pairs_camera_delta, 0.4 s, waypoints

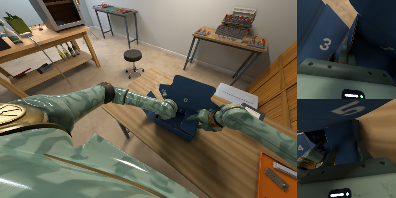R 251 130 542, -27 32 91, 81 58 4, 64. L 104 94 660, 8 23 97, 98 17 -13, 3. Base. Camera 592, 0 -63 -78

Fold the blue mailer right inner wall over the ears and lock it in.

R: position x=-4 y=+13 z=+23 rotation rx=-10.0 ry=+14.3 rz=-8.2 grip=-7 | L: position x=-1 y=+7 z=+6 rotation rx=+0.4 ry=+0.5 rz=-0.6 grip=+2 | base forward=+0 left=+0 turn_left=+0.0
